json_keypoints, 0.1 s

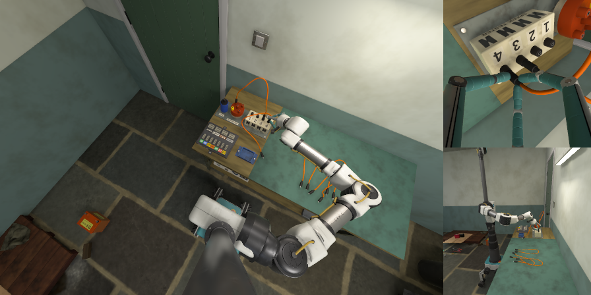R 680 16 129, 46 44 -77, 62 47 63, 13, tips 0 -20 200, 10 3 196, -7 5 195. Base. Camera 39 20 1069, 32 18 -93, 47 -88 0
{"arm": {"points": [625.2, -36.0, 222.1, 669.9, 8.8, 118.8, 690.4, 24.2, 139.6], "thumb": [0.0, -19.6, 199.7], "index": [10.4, 3.3, 196.3], "middle": [-6.5, 5.1, 195.0]}, "base": [0.0, 0.0, 0.000]}

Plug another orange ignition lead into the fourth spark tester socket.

{"arm": {"points": [626.4, -37.2, 211.3, 670.0, 6.7, 107.2, 690.7, 22.2, 127.7], "thumb": [0.0, -19.0, 199.1], "index": [-10.0, -4.6, 188.2], "middle": [6.8, -5.3, 189.0]}, "base": [-0.1, 0.1, 0.000]}
